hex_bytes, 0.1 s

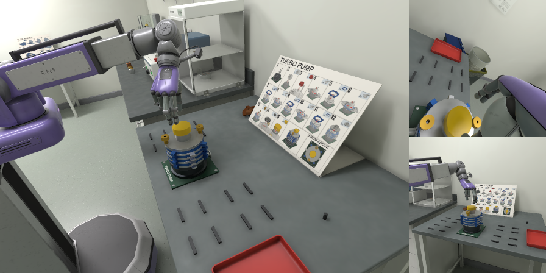R -117 296 603, 0 100 1, -14 1 -99, 66, tips 15 7 122, 24 88 123, 7 89 123, -9 30 76, -18 32 68. Base. Camera 516, -6 54 84, 99 11 0

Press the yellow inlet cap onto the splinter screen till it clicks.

7888447768008008004C98008008008008008008008008008008008007FD7FE80E800800800
